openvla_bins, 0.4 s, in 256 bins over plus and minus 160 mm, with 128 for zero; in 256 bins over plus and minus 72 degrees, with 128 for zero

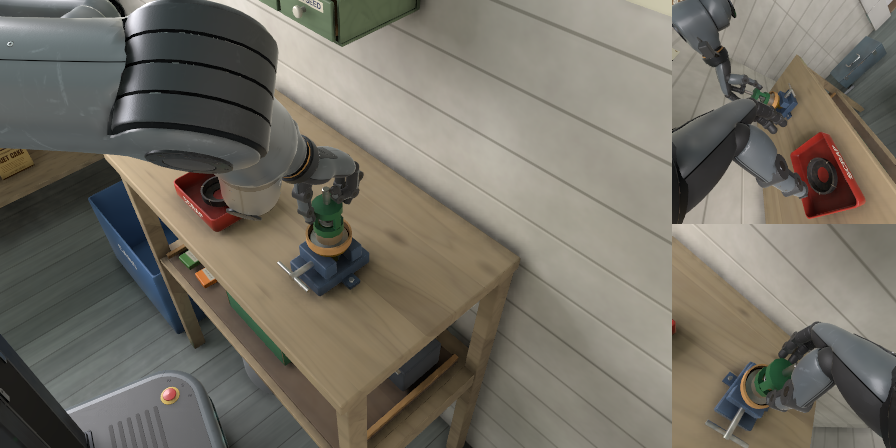R -15 -32 906, 5 69 72, 72 -52 45, 52, tips 17 12 124, 27 81 125, 6 81 125, -13 40 66. L -268 -130 988, 25 45 86, -76 -46 47, 86, tips 17 5 124, 28 -98 125, 6 -98 124, -13 -40 66. Base. Camera 788, -4 -69 -73

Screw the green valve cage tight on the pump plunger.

127 128 128 125 74 70 140 128 128 128 128 128 128 128 128 128 128 128 129 128 128 128 128 128 128 231 128 128 128 128 128 128 128 128 128 128 128 128 128 128 128
